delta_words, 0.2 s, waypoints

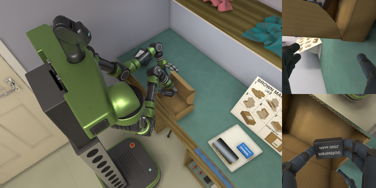R 57 1253 864, 8 99 6, -95 6 31, 52, tips 0 -34 145, 12 35 146, -12 35 146. L 96 1253 1012, 57 33 -75, -27 94 21, 116, tips 0 67 146, 12 -66 146, -12 -66 146. Base. Camera 2121, -9 82 57, 99 11 0

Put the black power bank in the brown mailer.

R right 5 down 22 away 3 tipnear 1 ccw 3 tipleft 1 close 15t500515497i500487498m500487498 L right 0 close 1i500500500m500500500 B500500500
